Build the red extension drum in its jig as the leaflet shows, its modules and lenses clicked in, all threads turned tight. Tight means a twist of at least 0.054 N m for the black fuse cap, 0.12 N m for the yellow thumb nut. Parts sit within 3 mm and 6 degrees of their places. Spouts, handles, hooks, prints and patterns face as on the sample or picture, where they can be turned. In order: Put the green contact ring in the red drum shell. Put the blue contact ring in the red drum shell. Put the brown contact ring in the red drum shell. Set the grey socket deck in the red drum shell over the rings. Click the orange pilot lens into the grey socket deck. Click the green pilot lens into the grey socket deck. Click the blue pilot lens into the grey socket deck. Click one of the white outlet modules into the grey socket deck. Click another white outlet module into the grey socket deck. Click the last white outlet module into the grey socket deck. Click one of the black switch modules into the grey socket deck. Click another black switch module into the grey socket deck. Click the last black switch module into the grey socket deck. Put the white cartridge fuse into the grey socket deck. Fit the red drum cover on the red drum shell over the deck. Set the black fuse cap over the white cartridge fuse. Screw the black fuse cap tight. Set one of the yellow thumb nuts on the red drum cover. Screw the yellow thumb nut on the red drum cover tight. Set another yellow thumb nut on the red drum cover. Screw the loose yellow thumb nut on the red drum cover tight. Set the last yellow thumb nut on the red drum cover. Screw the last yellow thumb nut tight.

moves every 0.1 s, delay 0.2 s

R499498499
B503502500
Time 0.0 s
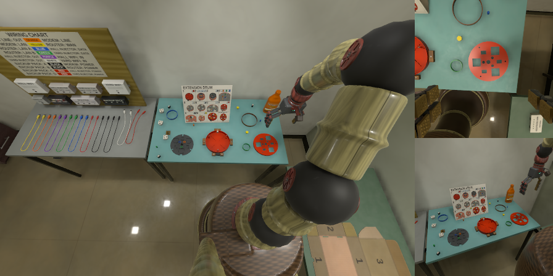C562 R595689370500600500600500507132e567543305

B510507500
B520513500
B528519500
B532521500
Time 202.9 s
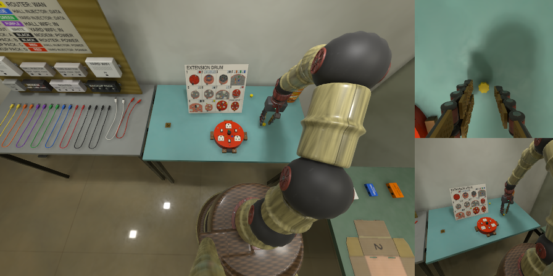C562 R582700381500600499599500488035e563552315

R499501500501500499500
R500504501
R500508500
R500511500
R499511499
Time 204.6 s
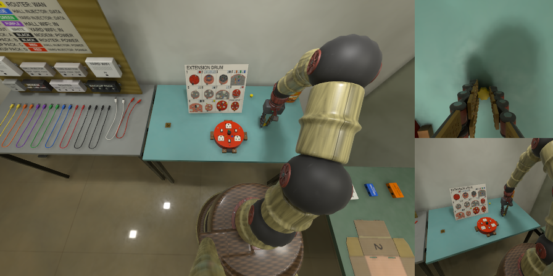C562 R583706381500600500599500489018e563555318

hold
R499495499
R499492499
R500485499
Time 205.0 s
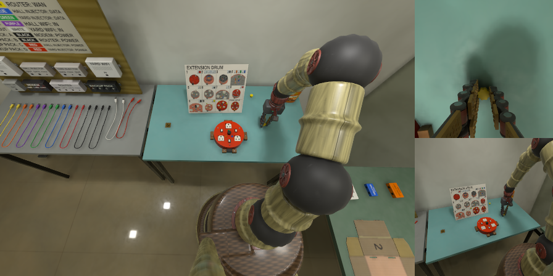C562 R583706381500600500599500489017e563555318

R499480498
R497474497500495500500
R495473495500489500500
R491473494500483500500
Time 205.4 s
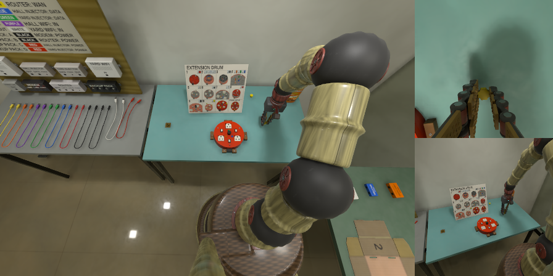C562 R582700381500600500599500489017e563553315

R487477491499479500500
R483481489499474500500
R482484487499471500500
R480488485500467500500
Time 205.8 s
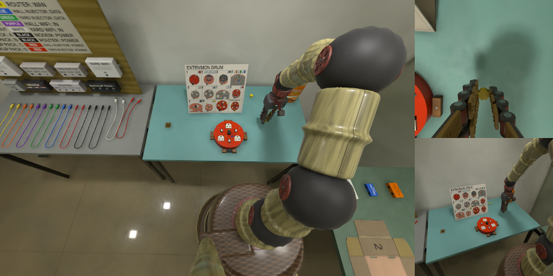C562 R578690378501600500599499515017e559547309

R479490485500465500500
R478492484499462500500
R477494484499460500500
R477496484499459500500
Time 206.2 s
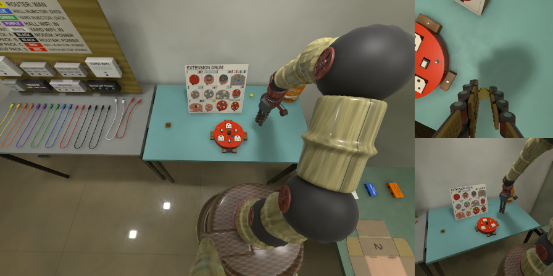C562 R570686373501600501581499558017e555542302

R477496484499458501500
R477497484499456501500
R478498484500456501500
R478499484500456500500
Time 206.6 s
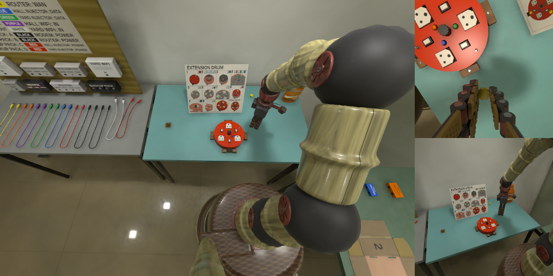C562 R561685367501600500536500593017e551540297

R478498484500456500500
R477499483499456500500
R477499484499457501500
R478500484499459501500
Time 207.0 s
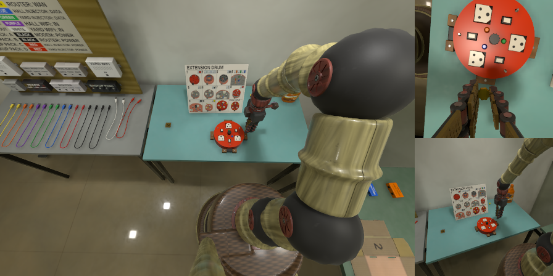C562 R551685361501600500474500597017e547538292

R478500485500461501500
R478501484500463500500
R478501484500465500500
R478503484499468500500
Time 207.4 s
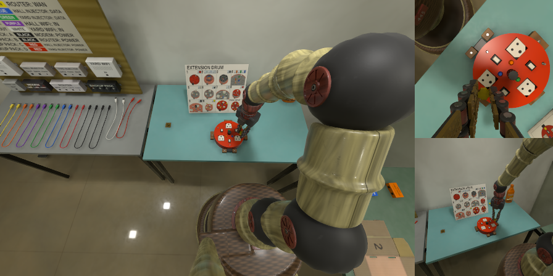C562 R542685355501600500426500568017e544536288

R479504485500471501500
R482507486500476501500
R486507488500480501500
R491506493499486501500
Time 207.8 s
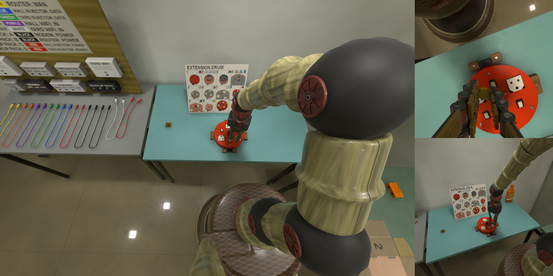C562 R533687349501600501404501529017e541536286

R495505496499491501500
R499502498500496500500
hold
R501498499
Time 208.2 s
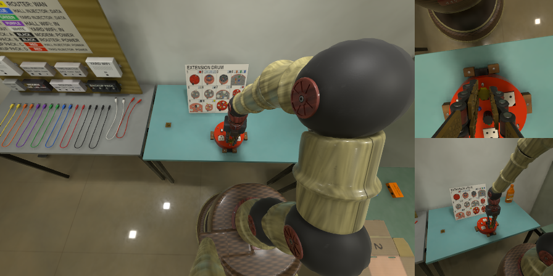C562 R529690347500600500401500512017e540537286

hold
hold
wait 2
R502499499
hold
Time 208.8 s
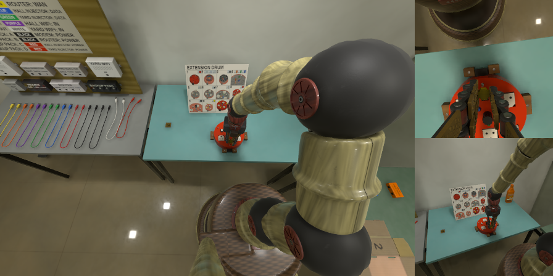C562 R529690347501600500401501511017e539537286

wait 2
R501499499
R501501499
R502503499500500501500
R502506499
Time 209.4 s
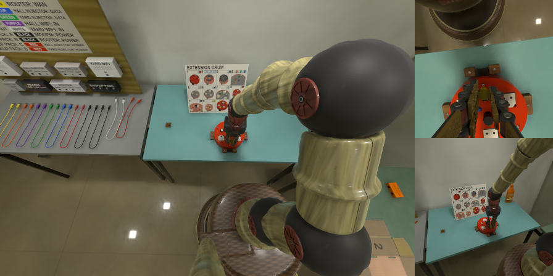C562 R530690347501600500401501511017e539537286

R502508499
R501509498
R501508498
R500507499
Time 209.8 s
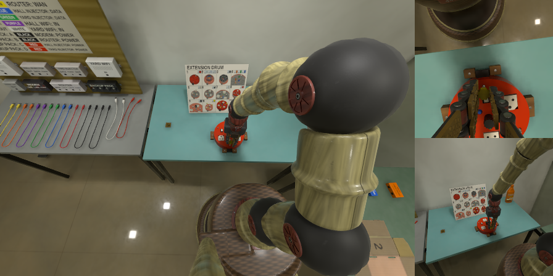C562 R530693347500600500401500511017e539538289

R501504500
R501502499
R501500499
hold
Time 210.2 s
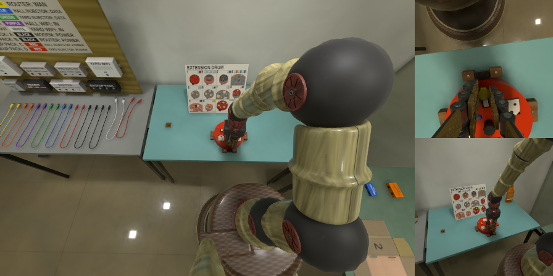C562 R530697346500600500401500511017e539539291

hold
R501500499500523500500
R501500499500547500500
R501500499500560500500
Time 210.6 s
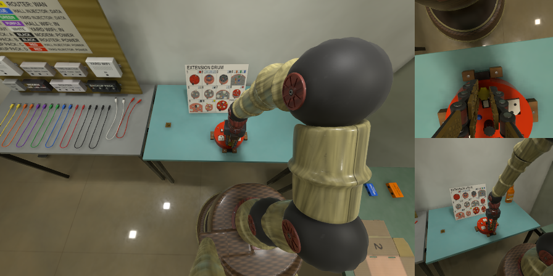C562 R530697347500600500401500513017e539540291

R501500499500562500500
R501500499500562500500
R501500499500562500500
R501500499500561500500
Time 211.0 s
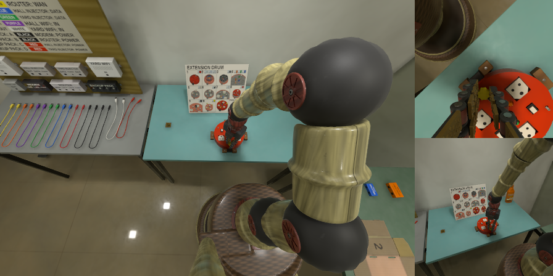C562 R530697347500600500433500574017e539540291

R501500499500562500500
R501500498500562500500
R501500498500562500500
R501500498500561500500
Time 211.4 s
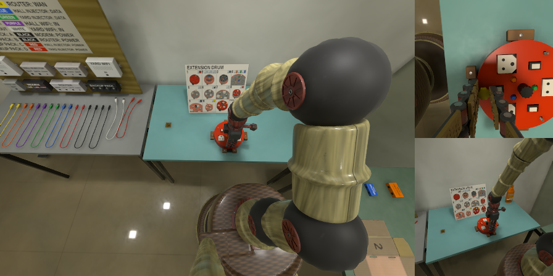C562 R530697347500600500512500599017e539540292

R501500498500561500500
R501500498500562500500
R501500498501562500500
R501500498501562500500
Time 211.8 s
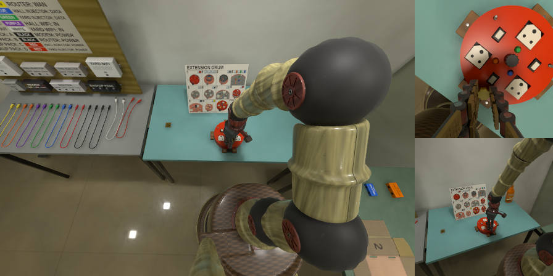C562 R530697347500600500583500556017e539540292

R501500498500562500500
R500500499500562500500
R500499499500561500500
R500499499500561500500
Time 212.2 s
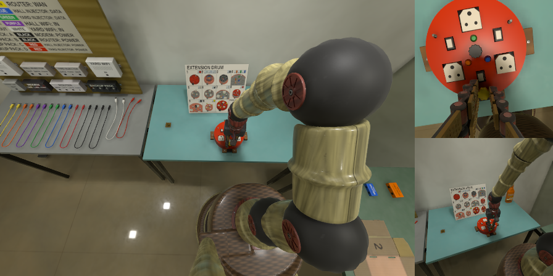C562 R530697347500600500597500474017e539540291

R501499499500562500500
R501499499501561500500
R501499500501561500500
R501499500500561500500
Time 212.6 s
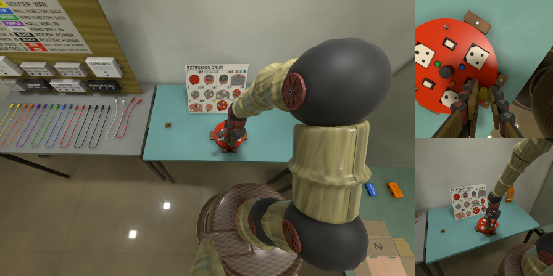C562 R530697346500600500534500406017e539540291

R501499500501561500500
R501499499501561500500
R500499499500559500511
R501499499500549500500
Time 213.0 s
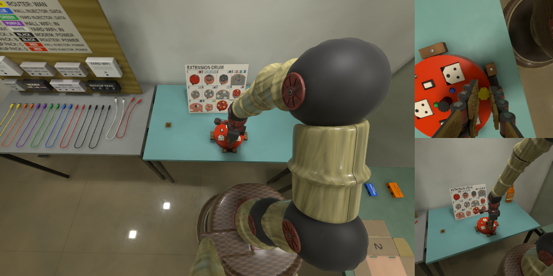C562 R530697347500600500452500412017e539540291

R501499499501536500500
R501499499501520500500
hold
hold
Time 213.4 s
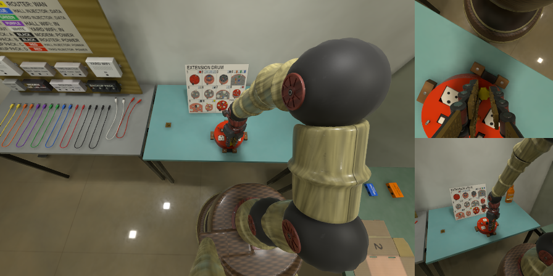C562 R530697346500600500411500454017e539540291

R501499499500500500500
hold
hold
hold
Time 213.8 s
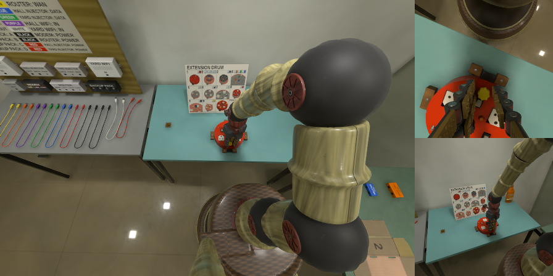C562 R530697346500600500408500460028e539540291

R501498500500477500500
R500498500500453500500
R500498499500441500500
R501499499500441500500
